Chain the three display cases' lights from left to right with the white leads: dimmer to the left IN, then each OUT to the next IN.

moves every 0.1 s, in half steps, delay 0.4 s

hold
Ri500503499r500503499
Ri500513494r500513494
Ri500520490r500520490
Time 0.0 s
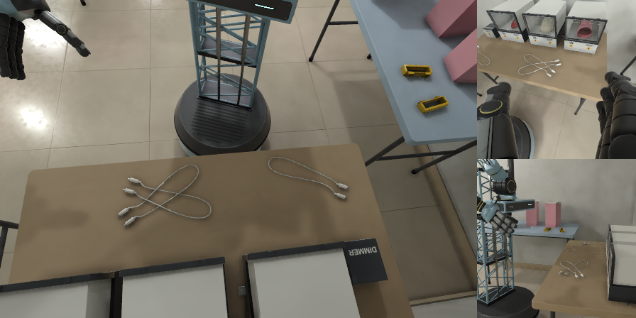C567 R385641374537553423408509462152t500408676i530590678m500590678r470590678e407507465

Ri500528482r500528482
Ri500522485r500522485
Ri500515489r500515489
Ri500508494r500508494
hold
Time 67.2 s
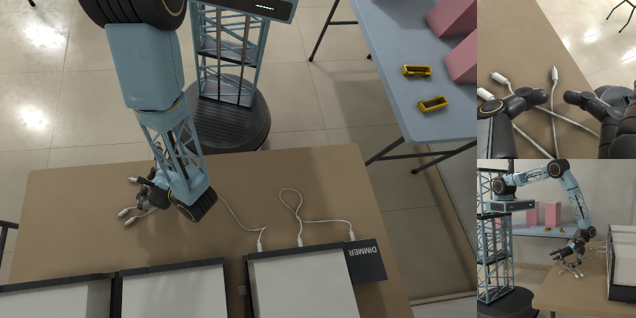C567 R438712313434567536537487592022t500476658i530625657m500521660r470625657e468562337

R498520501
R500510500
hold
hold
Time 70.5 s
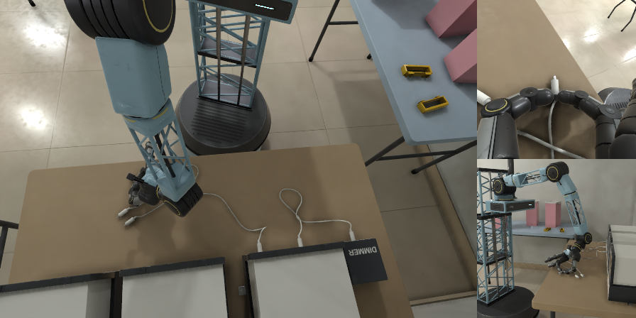C567 R430720317434567536537488592005t500483658i530626656m500512660r470623659e464568337

R500468500502498499500
R500456500500490500500
R504456500500480500500
R514456493501472502500
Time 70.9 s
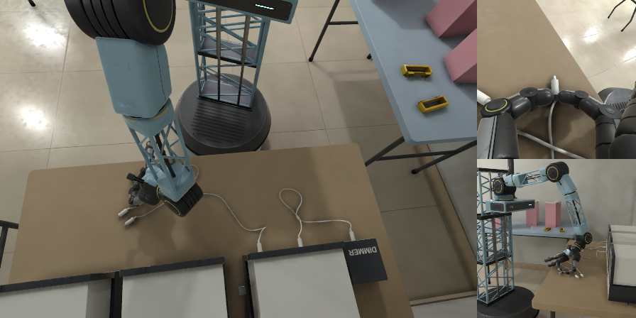C567 R430720317434567536537488592005t500483658i530626656m500511660r470623658e464567337

R527460486503466501500
R537468481502464499500
R542478476500464500500
R544486472500462500500
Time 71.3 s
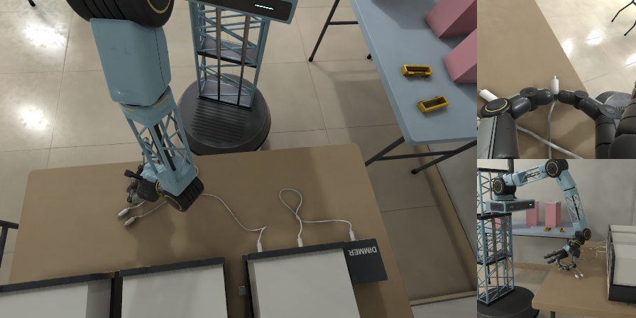C567 R430711316431567529528488595005t500483658i530626656m500511660r470623658e467557339

R546492471500462500500
R544494472500462500500
R544498472498462501500
R544500472500464500500
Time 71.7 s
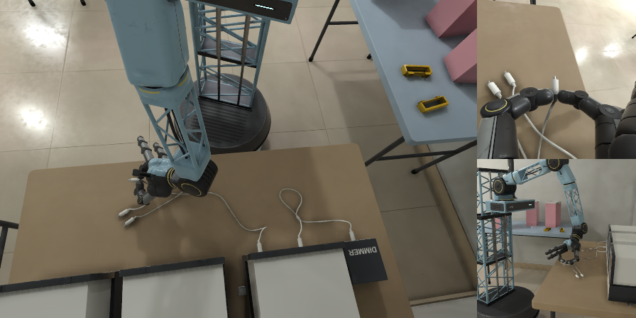C567 R436706312427567513506487599005t500483658i530626656m500511660r470624658e473551339

R546502471500464500500
R545502470500462500500
R543502471499462498500
R543500471499462498500
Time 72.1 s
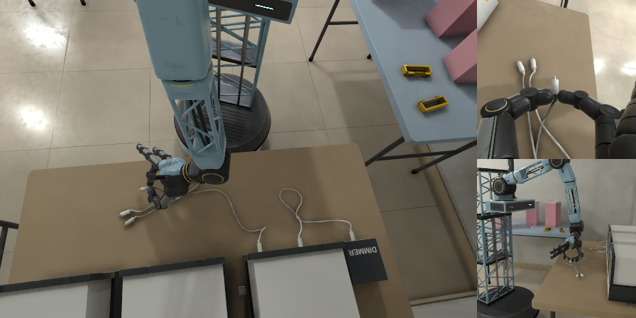C567 R445705306426566493479487597005t500483658i530626656m500511660r470624658e482547339

R542500473500462500500
R544500472500462500500
R543500471500462500500
R543502471499462498500
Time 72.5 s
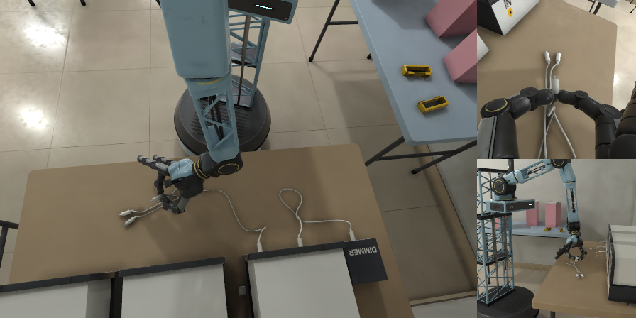C567 R455705299430567474454487588005t500483658i530626656m500511660r470624658e488546339

R542502472499462498500
R542502472499462498500
R543500471499462498500
R542502469499462498500
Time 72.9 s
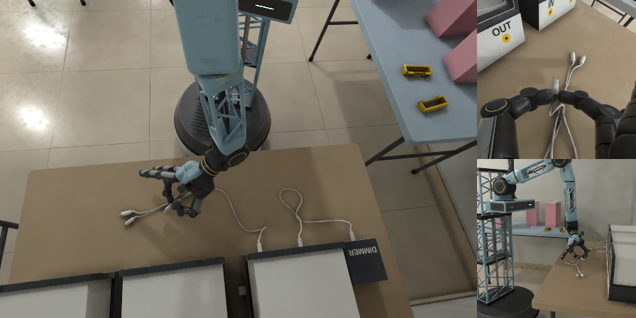C567 R464705293440567457432486572005t500483658i530626656m500511660r470624658e492545339

R540502468500462500500
R540504468500462500500
R539504466499462498500
R535508464499462498500
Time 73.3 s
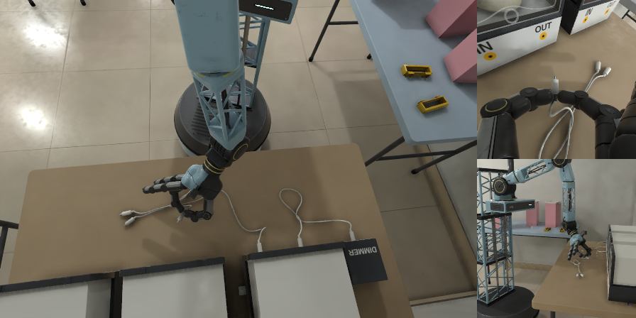C567 R473705286454567442416486552005t500483658i530626656m500511660r470624658e492545339

R530510462499462498500
R521514462499464498500
R512518467499468498500
R502516474499476498500
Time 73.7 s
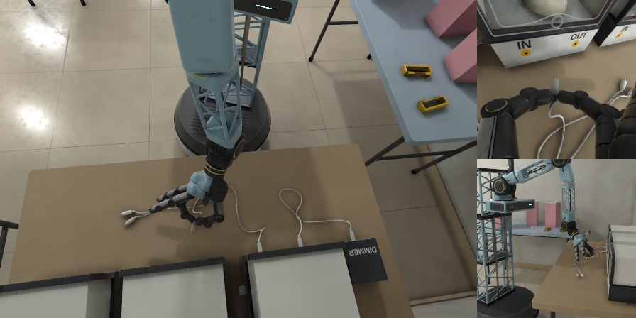C567 R482706280470567432405486528005t500483658i530626656m500511660r470624658e490545339

R500512482499484498500
R499506489500492500500
hold
hold
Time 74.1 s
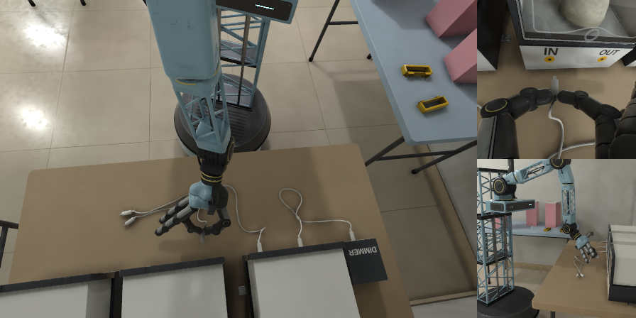C567 R487709272488567427401486503005t500483658i530626656m500511660r470624658e483549338

hold
R500500491499498498500
R501500481
R502498474502496499500
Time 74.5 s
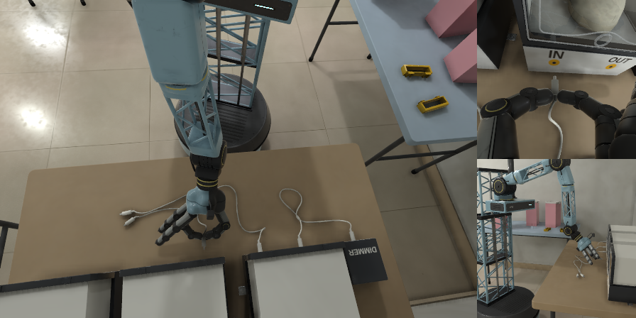C567 R488711269494567426401486496005t500483658i530626656m500511660r470624658e480551338

R503498476502496499500
R501498481
R500500487
R501498488
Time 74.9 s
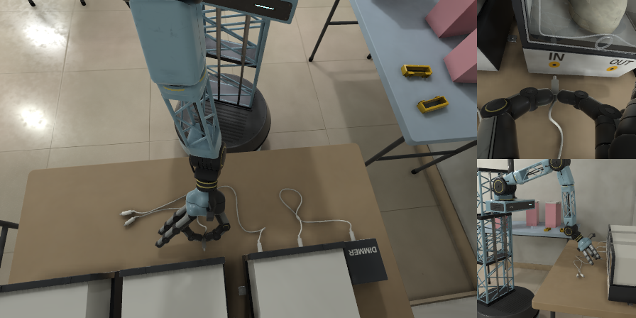C567 R488711267495567426401487495005t500483658i530626656m500511660r470624658e479551338

R502498490
R501500493
R499500494e504502498
R499500494496500500500e503508496
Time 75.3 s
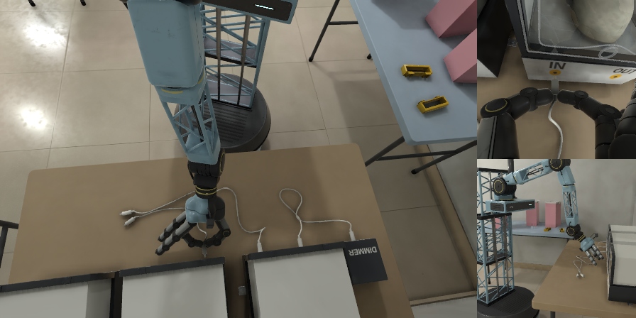C567 R488711263496567426401487493005t500483658i530626656m500511660r470624658e478551338

R501500493490498498500e495514496
R499500494490498498500
R499500494490500498500
R500500491
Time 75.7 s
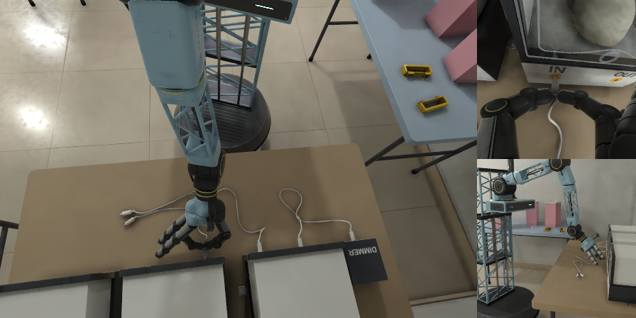C567 R489710262496567426401487493005t500483658i530626656m500511660r470624658e479552338

R501500488
R500498487
R502498486
R501498484
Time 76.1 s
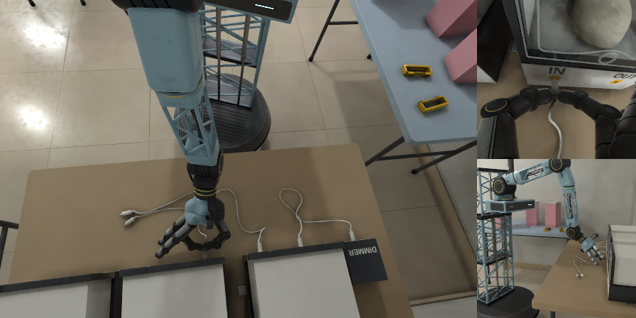C567 R488710261497563422401488493005t500483658i530626656m500511660r470624658e478554337

R501498481498500501500
R501498479
R501498481
hold
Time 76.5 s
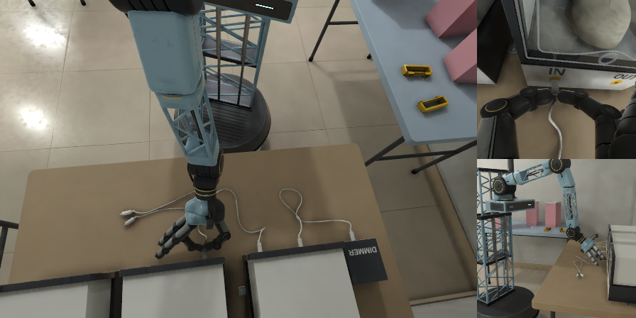C567 R489711261497562422401488494005t500483658i530626656m500511660r470624658e478555337

R500498487
hold
hold
R500498496
